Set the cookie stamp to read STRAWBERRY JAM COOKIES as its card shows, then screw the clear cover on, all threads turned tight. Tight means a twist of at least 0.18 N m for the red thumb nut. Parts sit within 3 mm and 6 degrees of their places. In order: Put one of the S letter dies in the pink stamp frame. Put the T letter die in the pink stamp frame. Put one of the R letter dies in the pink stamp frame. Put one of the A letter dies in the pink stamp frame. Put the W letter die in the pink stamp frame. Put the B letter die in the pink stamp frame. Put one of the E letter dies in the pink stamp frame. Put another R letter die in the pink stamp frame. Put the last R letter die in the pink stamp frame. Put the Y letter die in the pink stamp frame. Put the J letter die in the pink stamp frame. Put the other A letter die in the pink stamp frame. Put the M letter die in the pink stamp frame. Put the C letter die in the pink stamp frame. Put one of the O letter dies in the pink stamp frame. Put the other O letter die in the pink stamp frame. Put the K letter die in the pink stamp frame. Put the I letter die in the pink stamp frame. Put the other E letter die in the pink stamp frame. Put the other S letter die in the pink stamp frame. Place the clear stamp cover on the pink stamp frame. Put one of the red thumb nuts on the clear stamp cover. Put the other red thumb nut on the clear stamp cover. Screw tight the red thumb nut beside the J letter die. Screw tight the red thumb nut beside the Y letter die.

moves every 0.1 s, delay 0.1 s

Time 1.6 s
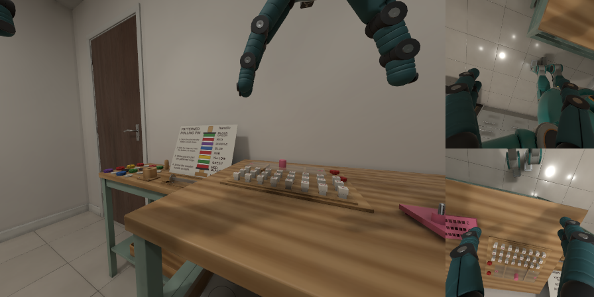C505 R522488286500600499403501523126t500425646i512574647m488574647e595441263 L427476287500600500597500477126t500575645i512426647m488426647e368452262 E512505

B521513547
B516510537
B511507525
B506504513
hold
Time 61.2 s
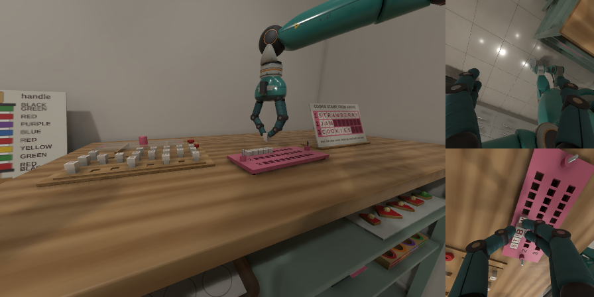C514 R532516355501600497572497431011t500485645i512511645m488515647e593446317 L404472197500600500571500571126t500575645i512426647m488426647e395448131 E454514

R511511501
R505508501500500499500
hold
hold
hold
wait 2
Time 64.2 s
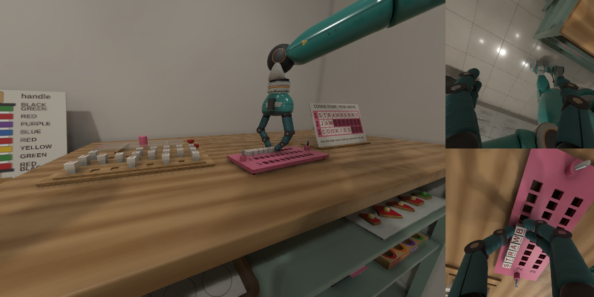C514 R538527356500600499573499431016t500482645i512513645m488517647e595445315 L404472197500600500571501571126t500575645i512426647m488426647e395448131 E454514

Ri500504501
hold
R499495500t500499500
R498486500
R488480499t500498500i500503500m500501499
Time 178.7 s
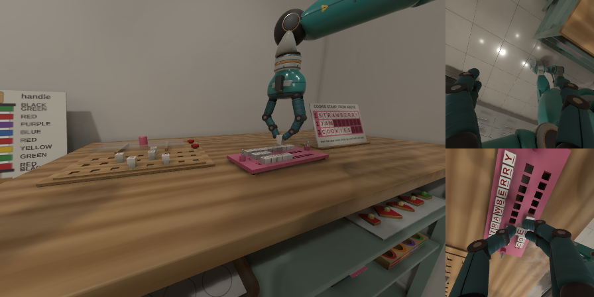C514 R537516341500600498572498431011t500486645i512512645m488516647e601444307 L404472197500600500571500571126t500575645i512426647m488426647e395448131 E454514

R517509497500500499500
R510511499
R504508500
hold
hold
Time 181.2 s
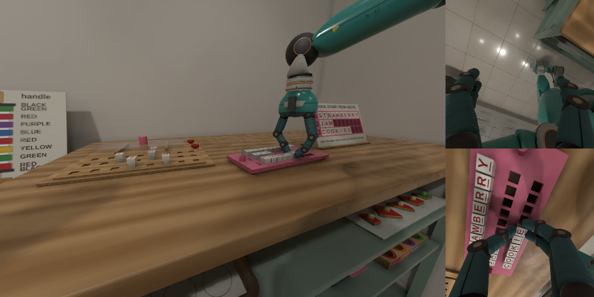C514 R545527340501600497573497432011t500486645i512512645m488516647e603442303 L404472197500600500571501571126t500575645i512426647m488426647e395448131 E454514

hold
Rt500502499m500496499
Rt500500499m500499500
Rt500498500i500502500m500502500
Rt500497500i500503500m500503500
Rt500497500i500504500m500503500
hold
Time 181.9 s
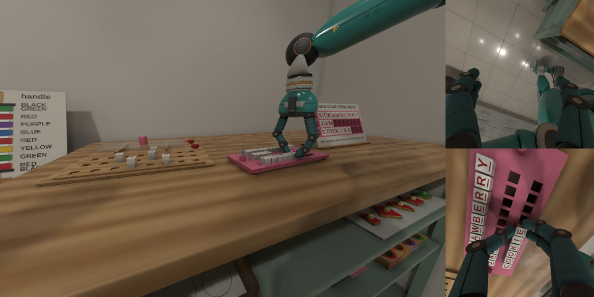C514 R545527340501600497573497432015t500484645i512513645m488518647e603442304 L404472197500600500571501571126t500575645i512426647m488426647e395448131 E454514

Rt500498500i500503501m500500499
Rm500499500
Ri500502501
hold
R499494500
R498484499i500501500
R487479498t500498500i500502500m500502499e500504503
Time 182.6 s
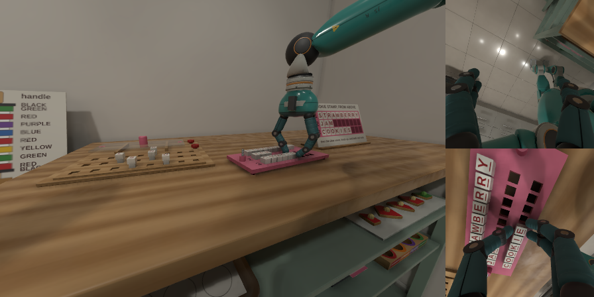C514 R545527340501600497573497432020t500481645i512518646m488518647e603442303 L404472197500600500571501571126t500575645i512426647m488426647e395448131 E454514

R468481495i500502500
R453487494500502500500m500501500
R447494493501504500500
R445498492501505501500
R445500491500504501500
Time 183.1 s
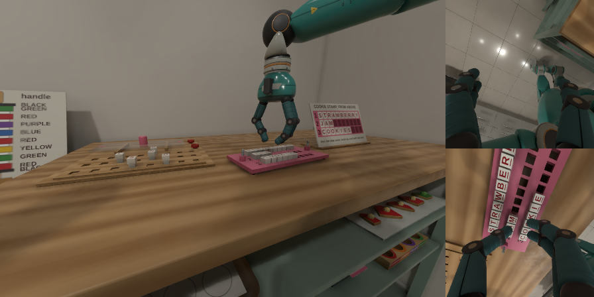C514 R527518338501600498571497429024t500479645i512520647m488520647e595445314 L404472197500600500571501571126t500575645i512426647m488426647e395448131 E454514

R445500491500503501500
R445500492500503500500
R446500492501503500500e451509527
R446500492501503501500e448508522
R445499491501503501500e446508518
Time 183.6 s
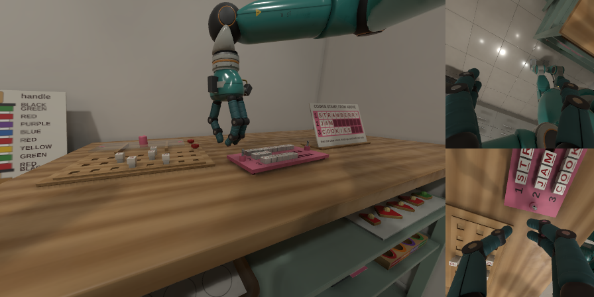C514 R500518334501600498566498425024t500479645i512520647m488520647e571452333 L404472197500600499571501571126t500575645i512426647m488426647e395448131 E454514

R446500492500503501500
R446500492500503501500
R446500492501503501500
R451500492501503500500
R458500493501504500500
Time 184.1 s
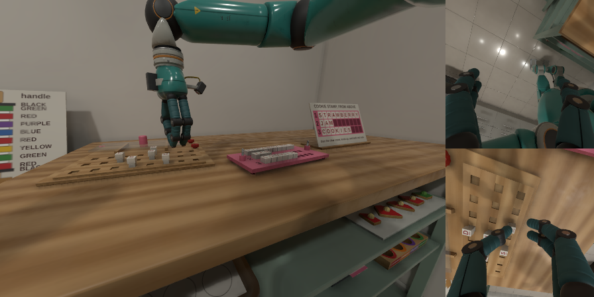C514 R467518330500600499561499421024t500479645i512520647m488520647e541456340 L404471197500600499571501571126t500575645i512426647m488426647e395448131 E454514

R466502495
R472504496
R478507497500501501500
R485510498
R492510499
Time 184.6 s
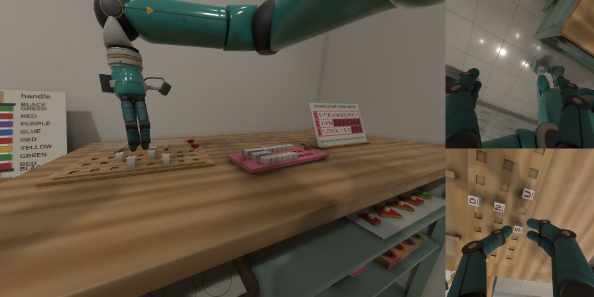C514 R449519327500600500558499419024t500479645i512520647m488520647e523459339 L404471197500600500571501571126t500575645i512426647m488426647e395448131 E454514

hold
R500501499
hold
R500500500
hold
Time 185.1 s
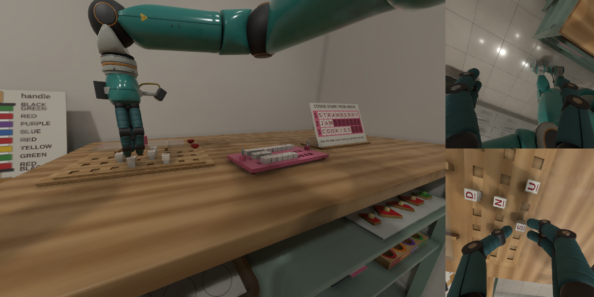C514 R447522327500600500558500418024t500479645i512520647m488520647e521460338 L404471197500600500571501571126t500575645i512426647m488426647e395448131 E454514

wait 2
R500504500
R500507500
R500509500
R500508500t500504500i500496500m500496500
R500506500i500495500m500495500
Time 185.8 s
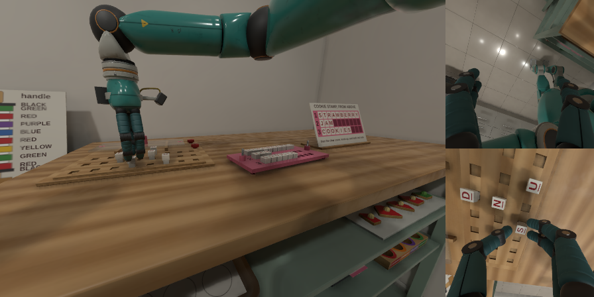C514 R447525327500600500558500418024t500479645i512520647m488520647e521462338 L404471197500600500571501571126t500575645i512426647m488426647e395448131 E454514

R500503500t500504500i500495500m500495500
Rt500504500i500496500m500496500
R500499500t500503499i500498499m500497499
R500491500t500504498i500497498m500496498
R503481501i500498499
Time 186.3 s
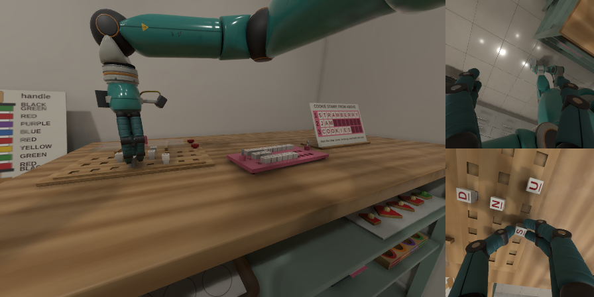C514 R447525327500600500558500418013t500484645i512513646m488515647e521462338 L404471197500600500571501571126t500575645i512426647m488426647e395448131 E454514

R517475503t500505499i500498500m500494499e518484502
R532476505500499500500t500504499i500498500m500494498e532483504
R544484507500497500500
R551494508499496499500
R553499509499497499500
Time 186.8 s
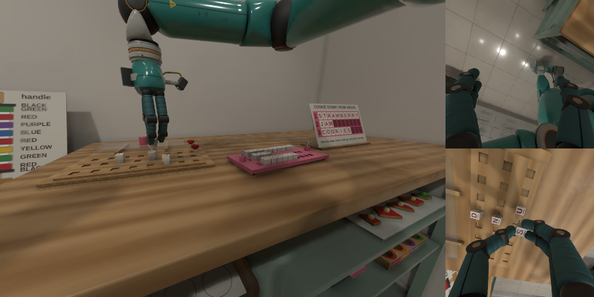C514 R462516329500600500560500420011t500485645i512511645m488515647e533456340 L404472197500600500571500571126t500575645i512426647m488426647e395448131 E454514

R552500509500497500500
R552500508500497500500
R553500508499497499500
R553500509499497499500
R552500509499497499500
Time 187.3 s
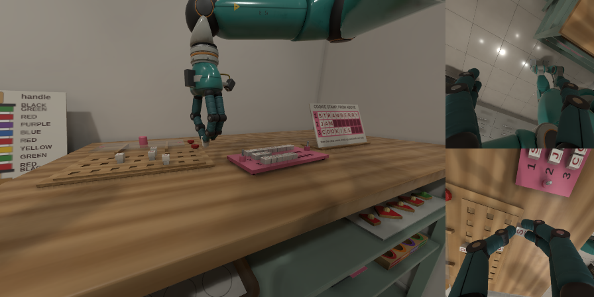C514 R491515333500600499565500424011t500485645i512511645m488515647e563453336 L404472197500600500571500571126t500575645i512426647m488426647e395448131 E454514

R552500509499497499500
R552500509500497499500
R553500508500497499500
R553501508e541490464
R552501509499498500500e536493464
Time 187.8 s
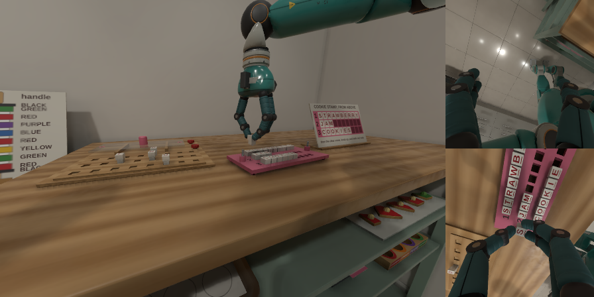C514 R520515337501600499569498427011t500485645i512511645m488515647e589447321 L404472197500600500571500571126t500575645i512426647m488426647e395448131 E454514

R550500508499497500500
R543500507500497499500
R534502506500497499500
R528504505
R524506504
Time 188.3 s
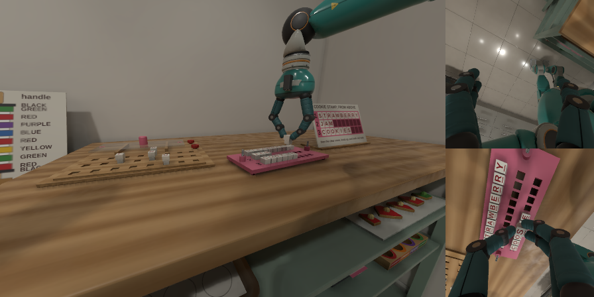C514 R543516341501600498572498431011t500485645i512511645m488515647e604443303 L404472197500600500571500571126t500575645i512426647m488426647e395448131 E454514

R516510503
R509512502
R504509501
hold
hold
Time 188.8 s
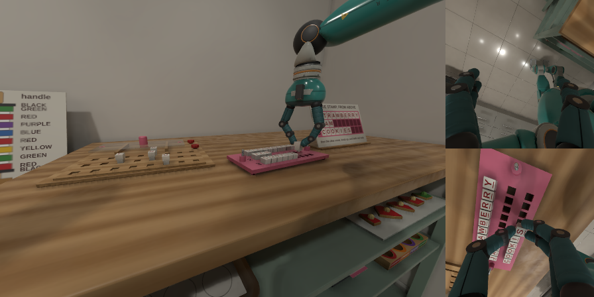C514 R550521342501600498572498431011t500485645i512511645m488515647e606442299 L404472197500600500571501571126t500575645i512426647m488426647e395448131 E454514

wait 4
R499501500500499500500
R499503500
R500505500500499500500
R500505500
R500505500
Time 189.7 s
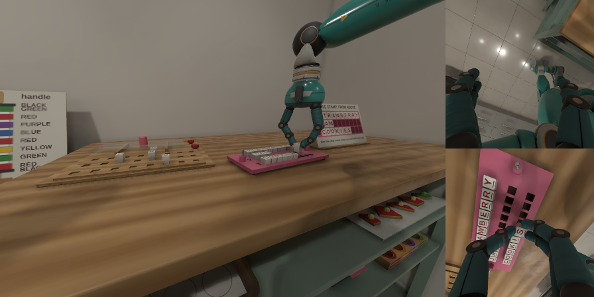C514 R549522342501600498573498431011t500485645i512511645m488515647e606442299 L404472197500600500571501571126t500575645i512426647m488426647e395448131 E454514

R500506500
R500506499
R500505499
R500505500
R500505500
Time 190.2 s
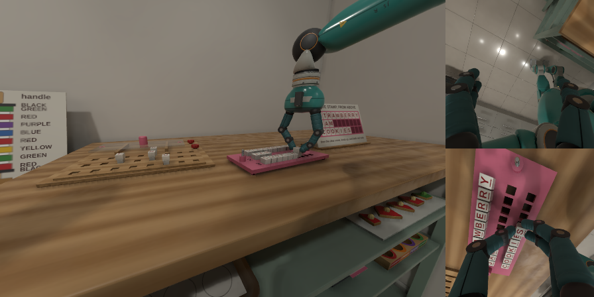C514 R549525342501600498573498432011t500485645i512511645m488515647e605442300 L404472197500600500571501571126t500575645i512426647m488426647e395448131 E454514

R500505500
R500505500
R500504500
hold
hold
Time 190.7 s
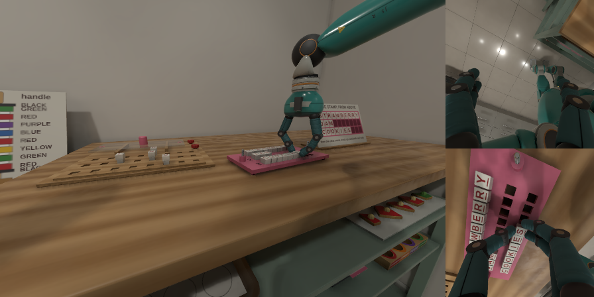C514 R549527342501600498573498432011t500485645i512511645m488515647e605442301 L404472197500600500571501571126t500575645i512426647m488426647e395448131 E454514

hold
Rt500502500m500497499
Rt500499500m500499500
Rt500499500i500502500m500501500
Rt500497500i500503500m500503500
Ri500503500
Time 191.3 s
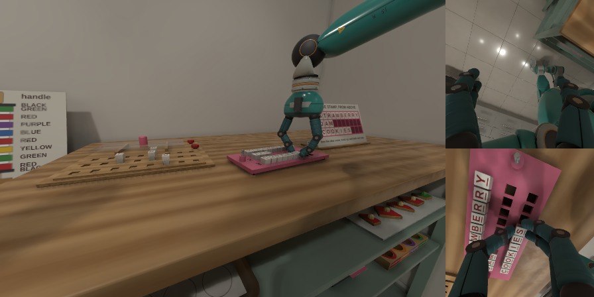C514 R549527342501600498573498432013t500484645i512511645m488516647e605442301 L404472197500600500571501571126t500575645i512426647m488426647e395448131 E454514

hold
Ri500504501
Ri500504501
Rt500499500i500504501
hold
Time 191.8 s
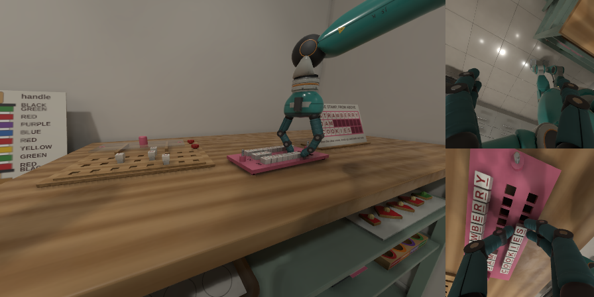C514 R549527342501600498573498432019t500481645i512516646m488518647e605442301 L404472197500600500571501571126t500575645i512426647m488426647e395448131 E454514

R500494500e502503498
R500485500e504503495
R493476502
R481471505
R467476508500502500500t500494500i500507500m500506499
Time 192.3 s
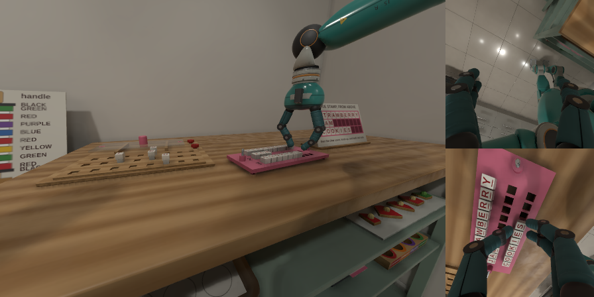C514 R548521342501600498573498432020t500481645i512518646m488518647e605443300 L404471197500600500571501571126t500575645i512426647m488426647e395448131 E454514

R456486510500506501500
R450494512500508502500m500505500
R448498512501508502500
R448500512501507501500
R448500512501506501500
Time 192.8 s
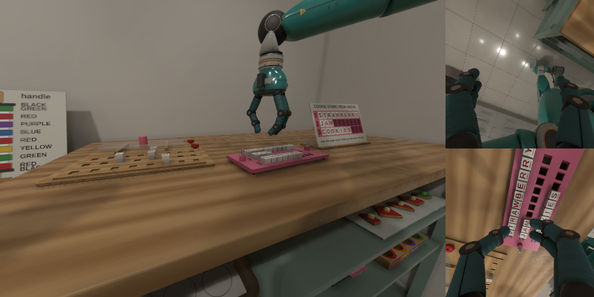C514 R525514348499600499566500425032t500475645i512524646m488524646e593446317 L404471197500600500571501571126t500575645i512426647m488426647e395448131 E454514

R449500512501506502500
R449500512501507502500e457509526
R448500512501507501500
R448499512501506501500
R449500512501506501500
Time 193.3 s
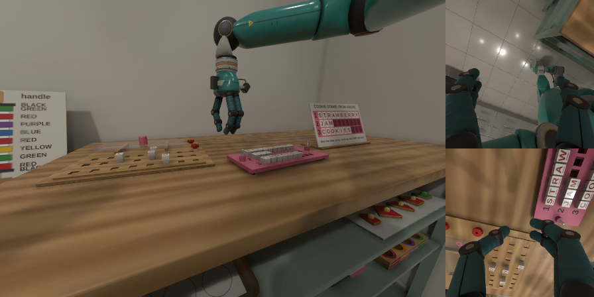C514 R500514354497600500557501418033t500475645i512525646m488524647e570452333 L404471197500600500571501571126t500575645i512426647m488426647e395448131 E454514

R449500512502506502500
R448500512502506502500
R449500512501506501500
R449500512501506501500
R449500512502507501500e448503497
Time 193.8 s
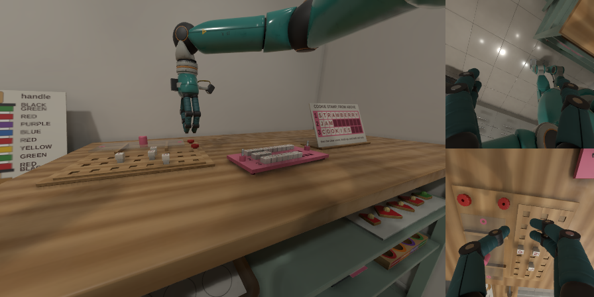C514 R472514361496600502547504412033t500475645i512525646m488524647e543457340 L404472197500600500571501571126t500575645i512426647m488426647e395448131 E454514

R449500512502507502500e447501493
R450499512502506502500
R457500510502506501500
R470501507502506501500
R477501506502505501500
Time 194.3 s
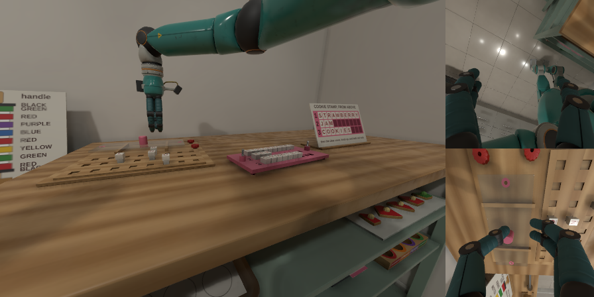C514 R442514369495600504535506406033t500475645i512525646m488524647e514459336 L404472197500600500571501571126t500575645i512426647m488426647e395448131 E454514

R478503507
R479506505
R484509503
R491508502
R497504502
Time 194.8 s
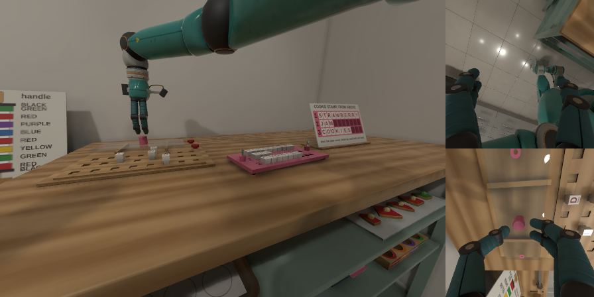C514 R431516371494600506530508405033t500475645i512525646m488524647e498462329 L404472197500600500571501571126t500575645i512426647m488426647e395448131 E454514

hold
hold
hold
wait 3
R500508500
R499515501t500504500i500496500m500496500
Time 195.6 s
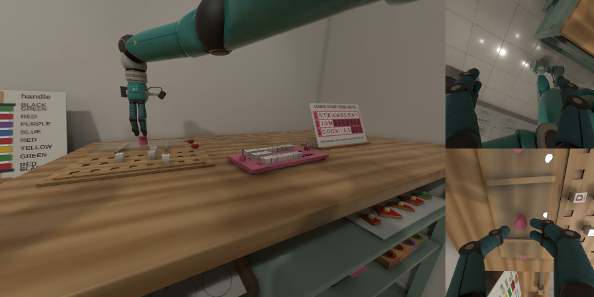C514 R430517372494600506530508405033t500475645i512525646m488524647e496462328 L404472197500600500571501571126t500575645i512426647m488426647e395448131 E454514

R499517501m500495500
R500514500t500504500i500496500m500495500
R500508500t500504500i500496500m500495500
Rt500504500i500496500m500495500
Rt500504500i500496500m500495500
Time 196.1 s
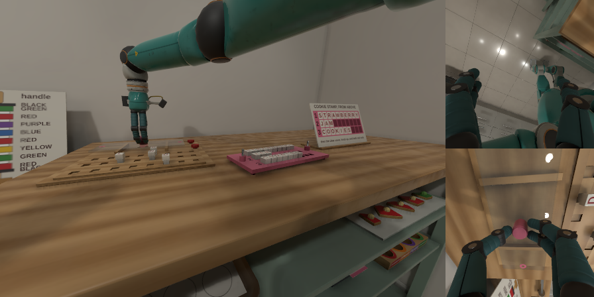C514 R430524372494600506530508405023t500479645i512520646m488519647e496466328 L404472197500600500571501571126t500575645i512426647m488426647e395448131 E454514

Rt500499500i500496500m500500499
R500501500t500501500i500499500m500498499
Rt500509497i500495498m500492497
Rt500517493i500489496m500487496
R500499500
R500491500t500515494
R501482500
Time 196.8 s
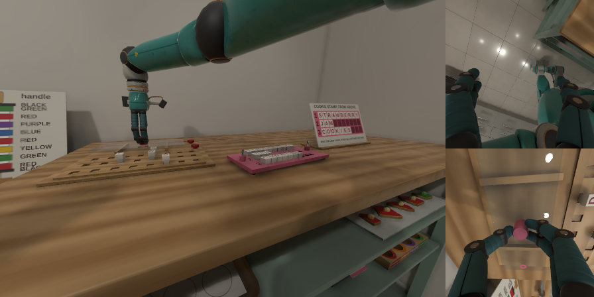C514 R430524372494600506530508405017t500482645i512516646m488516646e496466328 L404472197500600500571501571126t500575645i512426647m488426647e395448131 E454514

R503473499500500501500t500515494i500489496m500487495
R507470498
R517476497t500517493i500487495m500485495
R527485494t500519492i500485494m500484494
R537494492500499500500t500520491m500483493
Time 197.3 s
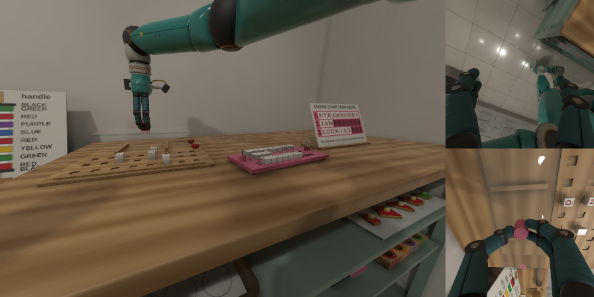C514 R435512371493600507530508405016t500483645i512517646m488516647e502459331 L404472197500600500571500571126t500575645i512426647m488426647e395448131 E454514

R544497490500498500500
R549499488499498500500t500519491
R553499487499498500500
R554499488
R554500488499498499500
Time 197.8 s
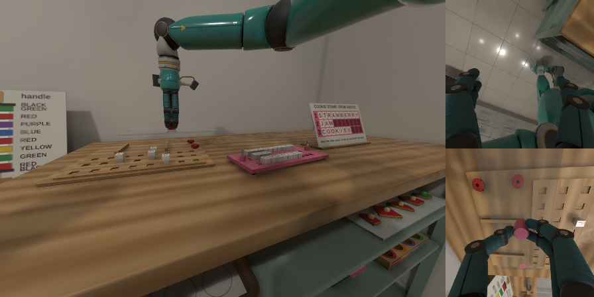C514 R461511365493599507533509406016t500483645i512517646m488516647e533456340 L404472197500600500571500571126t500575645i512426647m488426647e395448131 E454514

R554500488499498499500
R554500488499498500500
R554500488
R553500488499498499500
R554499488499498499500
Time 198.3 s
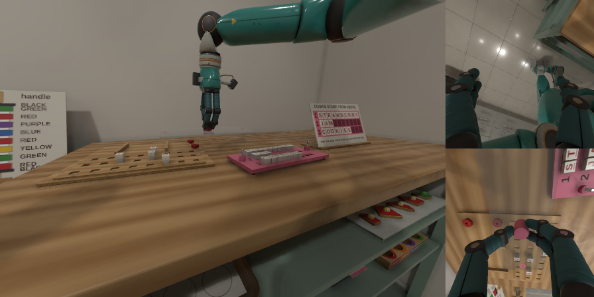C514 R490511358493600506536509407016t500483645i512517646m488516647e563453336 L404472197500600500571500571126t500575645i512426647m488426647e395448131 E454514

R554499488500498500500
R554499488500498500500
R553500488
R548500489499498499500e537492467
R542500490
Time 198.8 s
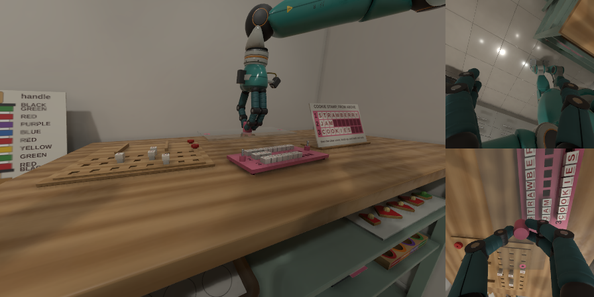C514 R519511351493600506539509408016t500483645i512517646m488516647e590447320 L404472197500600500571500571126t500575645i512426647m488426647e395448131 E454514

R533500492
R527501494500499500500
R522503495
R520504496
R514507497
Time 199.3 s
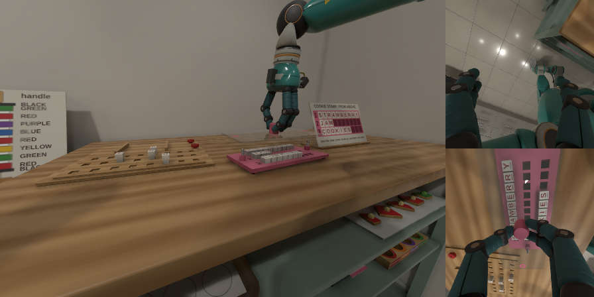C514 R534511347492600506541509409016t500483645i512517646m488516647e602444306 L404471197500600500571500571126t500575645i512426647m488426647e395448131 E454514

R509509498
R504506499
hold
hold
Ri500484493
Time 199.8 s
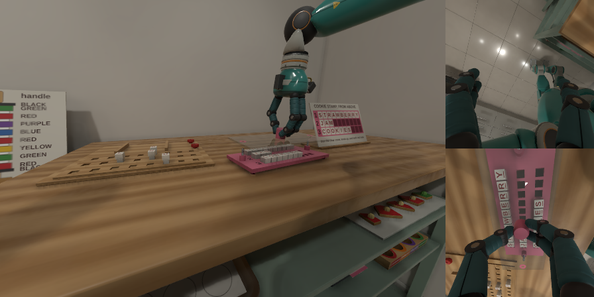C514 R538515346493600506541508409016t500483645i512517646m488516647e604443302 L404471197500600500571501571126t500575645i512426647m488426647e395448131 E454514

hold
hold
hold
R500501500499500499500
R499503501498499499500
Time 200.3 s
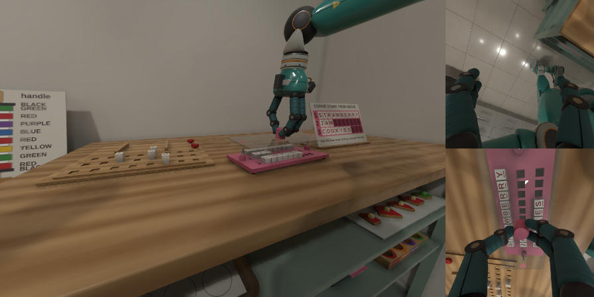C514 R538515346493600506541508409016t500483645i512516646m488516647e604443302 L404471197500600500571501571126t500575645i512426647m488426647e395448131 E454514

R499504501497499499500
R500504501497499499500
R500505500498499499500
R500505500
R500504500
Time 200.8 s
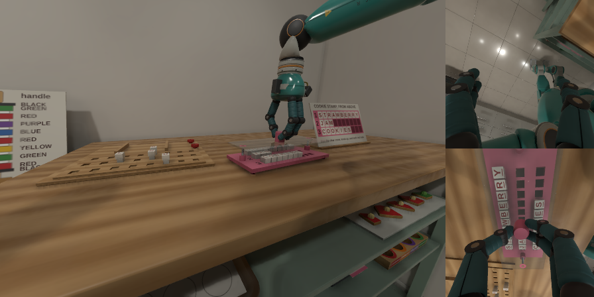C514 R538517346494600501543503410016t500483645i512516646m488516647e602443305 L404471197500600500571501571126t500575645i512426647m488426647e395448131 E454514

R500504500
R500504500
R500505500
R500505500
R499505499
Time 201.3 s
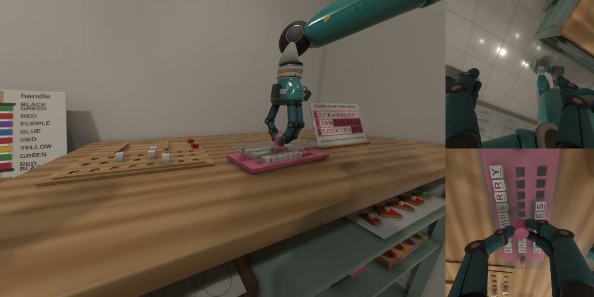C514 R538520346495600501543503410016t500483645i512516646m488516647e602443306 L404471197500600500571501571126t500575645i512426647m488426647e395448131 E454514

R499504500
R500502500
hold
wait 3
R500500500t500512495i500489496m500489496
Rt500503499i500497499m500497499
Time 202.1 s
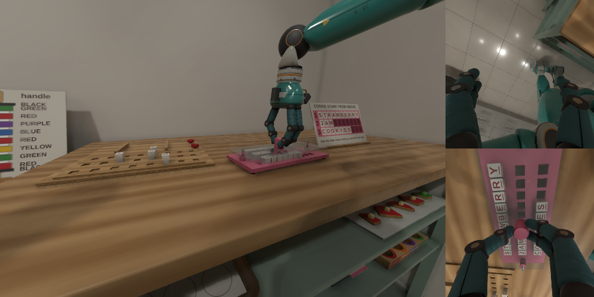C514 R538522346494600501543503410016t500483645i512516646m488516647e601443306 L404471197500600500571501571126t500575645i512426647m488426647e395448131 E454514

Rt500499500i500501500m500501500
Rt500498500i500502500m500502500
Rt500497500i500503500m500503500
Rt500495500i500505500m500506500
Rt500495500i500505500m500506500
hold
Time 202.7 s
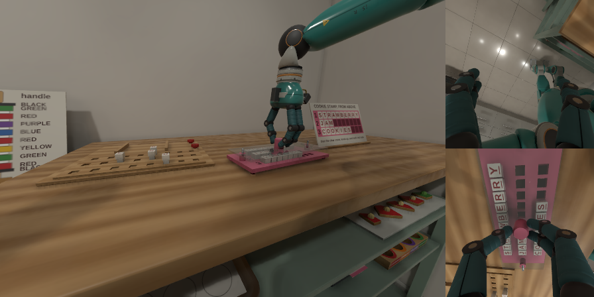C514 R538522346494600501543503410025t500479645i512520646m488520647e601443306 L404471197500600500571501571126t500575645i512426647m488426647e395448131 E454514

Rm500502500
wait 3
R500499500
hold
R499496500
R498487502e501503501
